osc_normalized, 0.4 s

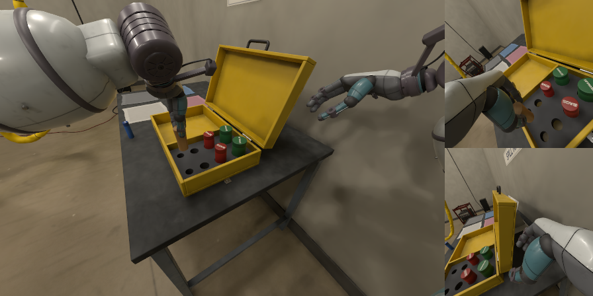R 554 -469 249, 32 63 -71, 89 -46 0, 58, tips 21 19 153, 30 97 154, 6 97 155. L 694 -66 197, 0 0 -100, -100 8 0, 30, tips 22 -32 153, 30 -81 155, 5 -83 154. Base. Head -22 38. Camera 258 -32 440, 73 -29 -61, -37 -93 0

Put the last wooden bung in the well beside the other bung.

[0.177, -0.180, -0.306, 0.005, 0.002, 0.334, 0.02, 0.000, 0.000, 0.000, 0.000, 0.000, 0.000, 0.000, 0.000, 0.000, 0.241, -0.189, -0.005, 0.000, -0.001, -0.033, 0.75, -0.007, 0.020, 0.007, -0.003, -0.013, 0.006, 0.000, 0.000, 0.000, 0.000, 0.000, 0.000, 0.000, 0.000]
